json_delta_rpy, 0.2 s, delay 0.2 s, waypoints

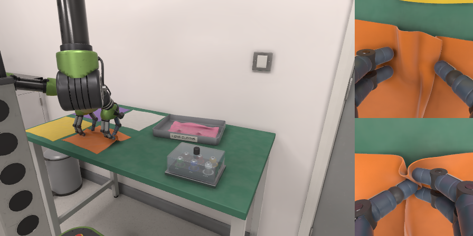R 305 -39 32, 0 0 -100, -100 -5 0, 0, tips 0 -4 142, 12 7 144, -12 7 145. L 299 138 19, -1 0 -100, 100 5 -1, 46, tips 0 32 145, 12 -31 146, -12 -31 146. Base. Camera -320 -807 469, 78 52 -35, 55 -83 0

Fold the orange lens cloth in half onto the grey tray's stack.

{"right": {"position": {"x": 0.0, "y": 0.1, "z": -0.1}, "thumb": {"thumb_x": 0.0, "thumb_y": 15.9, "thumb_z": -9.0}, "index": {"index_x": 0.0, "index_y": -12.4, "index_z": -5.7}, "middle": {"middle_x": 0.0, "middle_y": -14.2, "middle_z": -7.1}}, "left": {"position": {"x": 1.4, "y": 0.0, "z": -5.3}, "rotation": {"roll": 0.2, "pitch": -0.2, "yaw": 0.2}, "grip": 0.42, "thumb": {"thumb_x": 0.0, "thumb_y": 4.6, "thumb_z": 0.0}, "index": {"index_x": 0.0, "index_y": -3.6, "index_z": 0.4}, "middle": {"middle_x": 0.0, "middle_y": -3.3, "middle_z": 0.4}}, "base": {"forward": 0.1, "left": -0.1, "turn_left": 0.0}}
